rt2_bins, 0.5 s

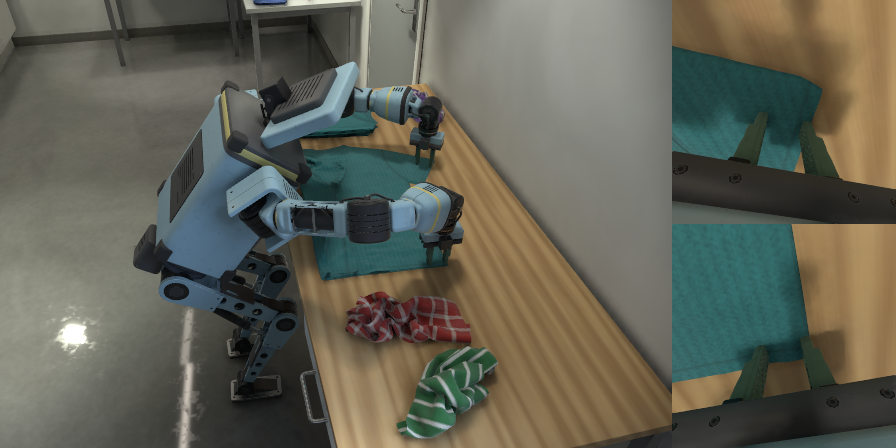R 571 -324 795, 0 0 -100, 100 -3 0, 37. L 698 163 799, 0 -1 -100, 83 -55 0, 37. Base. Camera 40 -1401 1893, 16 75 -64, 98 -21 0

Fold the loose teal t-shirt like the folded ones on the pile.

0 128 128 127 128 128 128 169 128 128 122 128 128 128 169 128 128 128
